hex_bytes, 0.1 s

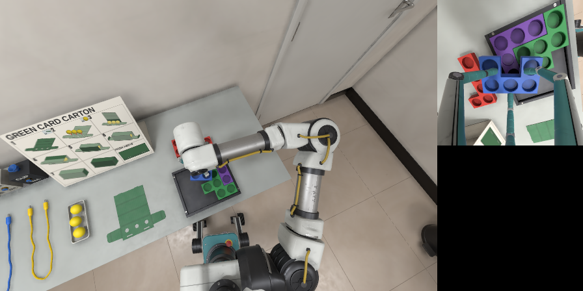R -83 742 199, 0 100 2, -47 2 -88, 68, tips 0 -38 198, 34 22 199, -36 22 199. Base. Camera 1640, 0 93 36, 100 0 0

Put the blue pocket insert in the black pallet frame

85E8E1801803804724B25800800800800800800800800800800800800
